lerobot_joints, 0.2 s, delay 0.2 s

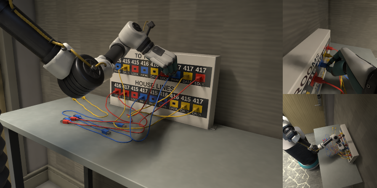R joints 23 37 84 -13 -92 116, 477 -613 1064, 50 -28 -82, -46 -89 3, 0, tips 14 39 124, 16 56 126, 6 44 69, -10 41 61, -22 40 55. Torso joints 438. Base. Camera -437 -648 1219, 95 16 -26, 18 -98 3
{"j1.pos": 23.0, "j2.pos": 36.9, "j3.pos": 84.1, "j4.pos": -13.3, "j5.pos": -92.1, "j6.pos": 115.8, "grip.pos": 0, "thumb_x.pos": 14.0, "thumb_y.pos": 39.2, "thumb_z.pos": 124.5, "index_x.pos": 16.0, "index_y.pos": 55.5, "index_z.pos": 126.3, "middle_x.pos": 6.5, "middle_y.pos": 44.0, "middle_z.pos": 68.8, "ring_x.pos": -9.7, "ring_y.pos": 41.0, "ring_z.pos": 61.0, "little_x.pos": -21.6, "little_y.pos": 40.0, "little_z.pos": 55.4, "t1.pos": 438.5, "forward.pos": 0.0, "left.pos": 0.0, "turn_left.pos": 0.0}

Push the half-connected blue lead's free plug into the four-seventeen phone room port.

{"j1.pos": 22.7, "j2.pos": 37.2, "j3.pos": 84.8, "j4.pos": -12.9, "j5.pos": -92.4, "j6.pos": 115.7, "grip.pos": 0, "thumb_x.pos": 15.5, "thumb_y.pos": 41.4, "thumb_z.pos": 123.1, "index_x.pos": 16.6, "index_y.pos": 50.6, "index_z.pos": 124.2, "middle_x.pos": 6.5, "middle_y.pos": 44.0, "middle_z.pos": 70.8, "ring_x.pos": -9.7, "ring_y.pos": 41.0, "ring_z.pos": 62.5, "little_x.pos": -21.5, "little_y.pos": 40.0, "little_z.pos": 56.5, "t1.pos": 438.4, "forward.pos": -0.2, "left.pos": 0.1, "turn_left.pos": -0.1}
